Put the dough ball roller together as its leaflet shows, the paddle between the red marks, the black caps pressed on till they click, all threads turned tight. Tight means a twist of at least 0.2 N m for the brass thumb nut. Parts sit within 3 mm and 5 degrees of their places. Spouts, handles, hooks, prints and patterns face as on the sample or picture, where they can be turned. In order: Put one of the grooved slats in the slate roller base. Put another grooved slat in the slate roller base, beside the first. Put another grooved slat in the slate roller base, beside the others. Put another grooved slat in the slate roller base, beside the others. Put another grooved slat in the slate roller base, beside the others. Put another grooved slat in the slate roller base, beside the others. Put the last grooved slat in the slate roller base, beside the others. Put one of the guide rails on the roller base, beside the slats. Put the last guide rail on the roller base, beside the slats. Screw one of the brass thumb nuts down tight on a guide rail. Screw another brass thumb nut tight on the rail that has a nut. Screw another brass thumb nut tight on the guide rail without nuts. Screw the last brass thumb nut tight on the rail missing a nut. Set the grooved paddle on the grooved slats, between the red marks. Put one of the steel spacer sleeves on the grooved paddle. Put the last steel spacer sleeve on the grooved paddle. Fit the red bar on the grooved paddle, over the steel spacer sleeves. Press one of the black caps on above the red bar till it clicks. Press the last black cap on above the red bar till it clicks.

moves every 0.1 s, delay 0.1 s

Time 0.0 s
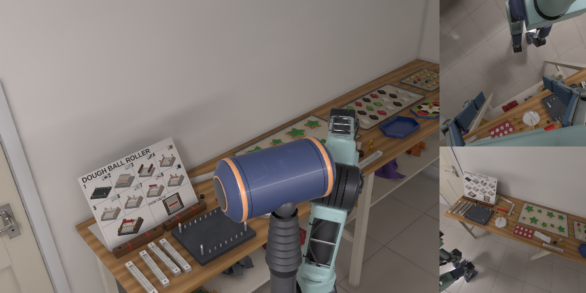C531 R572723522500600499407500464138e548643438

hold
R500498500
R500491500e500491500
R500483500e500482500
R500476500e500478500
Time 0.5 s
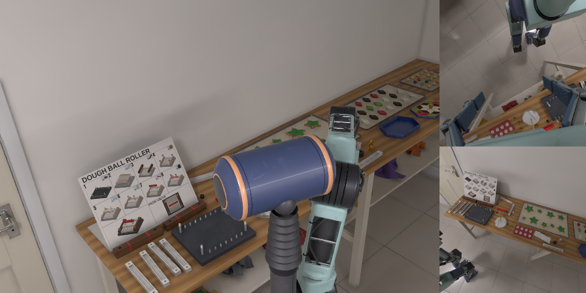C531 R572720522500600499407500464138e548642438

R500474500e500479500
R500476500e500479500
R500479500e500479500
R500480500e500479500
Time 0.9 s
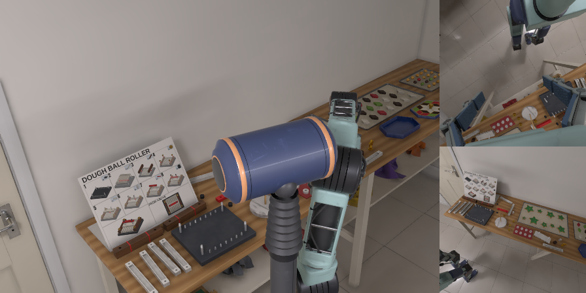C531 R572710522500600499407500464138e548632438

R500481500e500479500
R500486500e500479501
R500494500e500487501
hold
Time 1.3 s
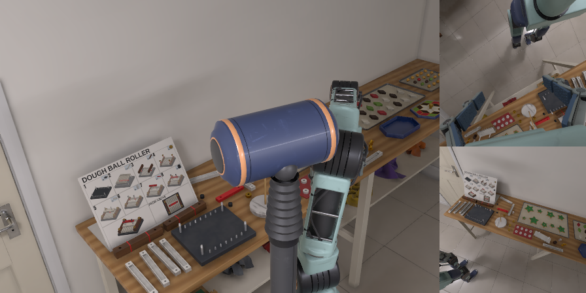C531 R572703522500600499407500464138e548623438

hold
hold
hold
R510495501500506500493
R521491502500512500481
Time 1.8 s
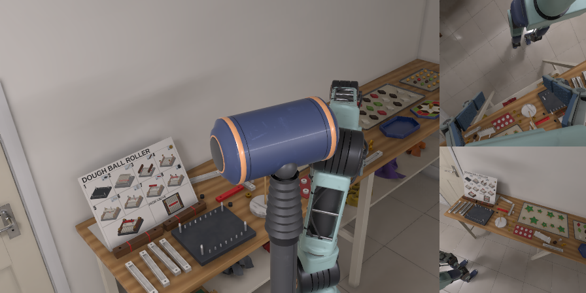C531 R572703522500600499407500464138e548622438

R532492504500518500500
R538496505500523500485
R536498505501521500500
R531499504501518500486
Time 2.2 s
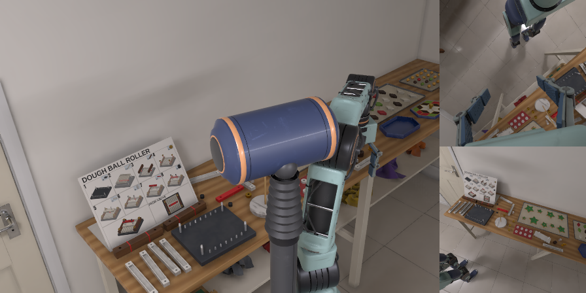C531 R584700524500600499401500489114e547622445

R532500503500519499500
R536501504500522499484
R537503505501521499500
R533505504501519499493
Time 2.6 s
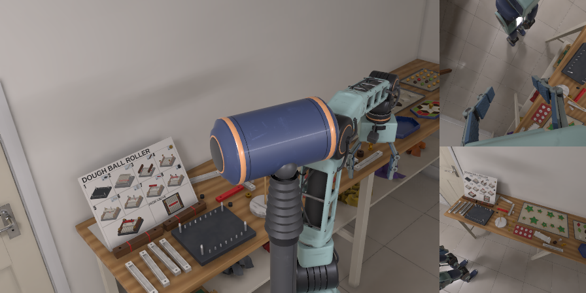C531 R599700526500600499402500520094e546622456

R523506503500514499500
R513506502500508499500
R505504501
hold
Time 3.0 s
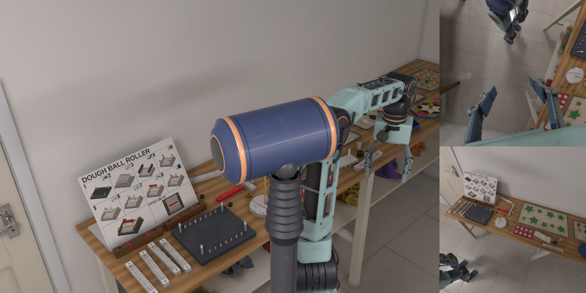C531 R609703527500600500408500540087e547623466

R500500499500500500500
hold
hold
B502498501
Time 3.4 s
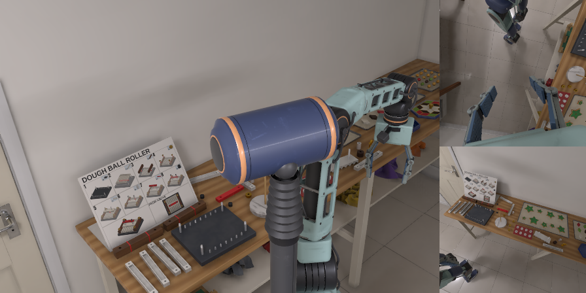C531 R609703527500600500409500541087e547623466

B505495503
B510490505
B514486507
B518483509
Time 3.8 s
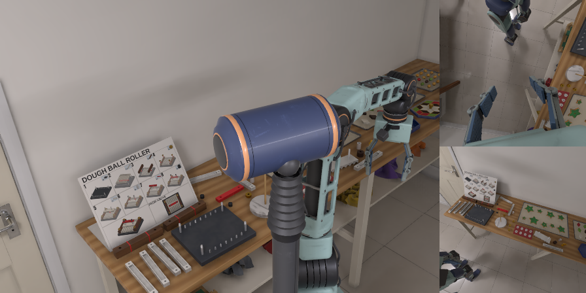C531 R610703531500600500408500539087e548623468

B520480511
B524477513
B527473515
B530470516
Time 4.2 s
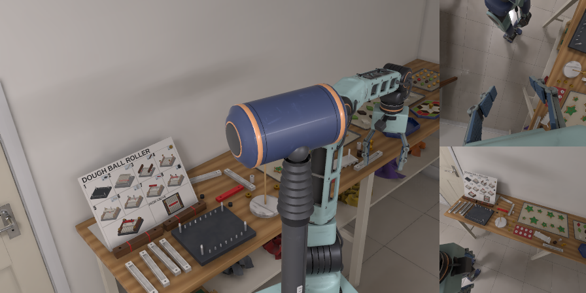C531 R612703546500600500407500536087e552623480

B533468517
B535467518
B536465519
B537464520
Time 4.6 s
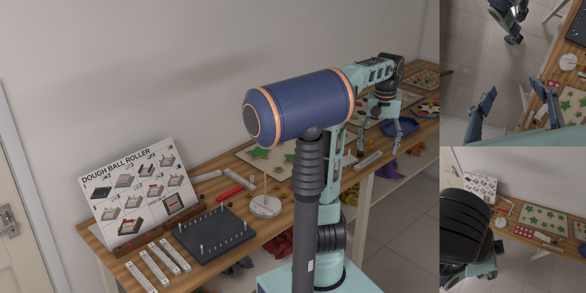C531 R614703568500600500405500531087e557623498

B539463521
B539462521
B540462521
B539462521
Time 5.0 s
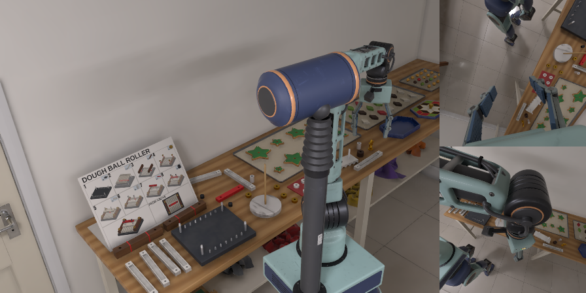C531 R615703593500600500403500525087e563623520

B538463520
B537464519
B536466519
B534468518
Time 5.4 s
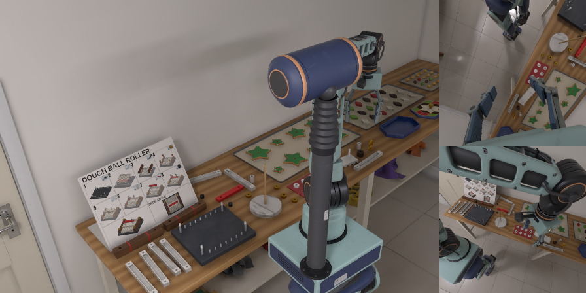C531 R615703619500600500402500519087e567623543

B531470517
B528472515
B526474514
B523478512
